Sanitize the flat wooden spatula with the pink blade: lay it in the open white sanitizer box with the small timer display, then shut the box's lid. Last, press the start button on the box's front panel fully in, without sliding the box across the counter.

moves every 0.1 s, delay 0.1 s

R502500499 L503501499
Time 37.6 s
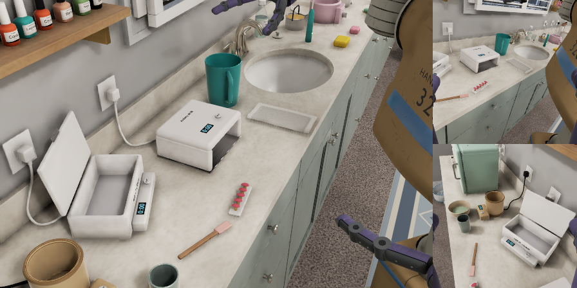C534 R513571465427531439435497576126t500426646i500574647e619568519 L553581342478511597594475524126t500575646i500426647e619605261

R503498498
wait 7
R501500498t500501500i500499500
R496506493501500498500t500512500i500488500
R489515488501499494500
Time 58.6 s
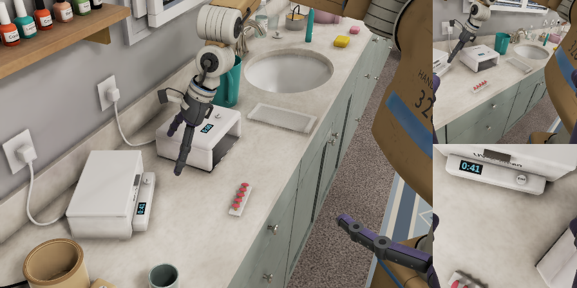C534 R475642452459591493481499598126t500426646i500574646e531554496 L553581342478511597594475524126t500575646i500426647e619605261

hold
hold
hold
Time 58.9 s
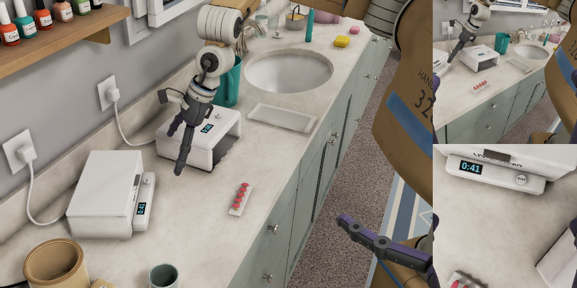C534 R475642452459591493481499598126t500426646i500574646e531554496 L553581342478511597594475524126t500575646i500426647e619605261

done
